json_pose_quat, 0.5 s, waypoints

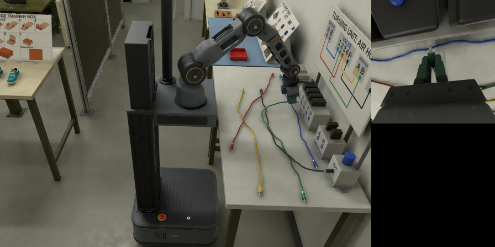R 580 109 910, 27 0 -96, 1 -100 0, 13. Base. Camera 38 -1249 1843, 0 77 -63, 100 2 3
{"arm": {"position": [0.580, 0.109, 0.910], "rotation": [0.000, 0.990, 0.005, 0.138], "gripper": 0.013}, "base": [0.000, 0.000, 0.000]}

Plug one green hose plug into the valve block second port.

{"arm": {"position": [0.584, 0.109, 0.909], "rotation": [0.000, 0.990, 0.006, 0.139], "gripper": 0.000}}
